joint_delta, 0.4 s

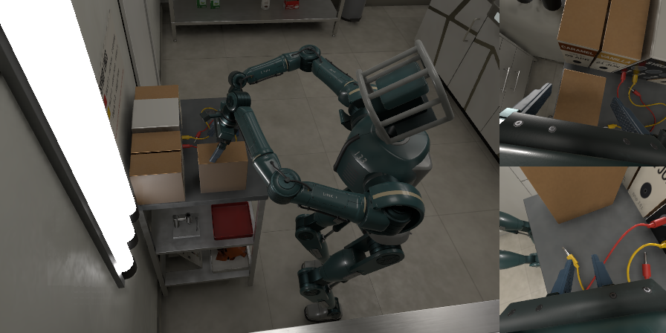R joints 93 59 -100 84 -58 67 -74, 518 -262 77, 6 53 -84, 100 0 7, 34. L joints 96 -7 -75 58 -116 98 69, 577 -66 208, 40 7 -91, 15 -99 -1, 110. Torso joints 390. Base. Camera 481 812 1178, -3 -63 -77, -100 -2 5

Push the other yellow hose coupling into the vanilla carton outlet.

R466457521434542603336500 L500502501504500499501500 B500500500
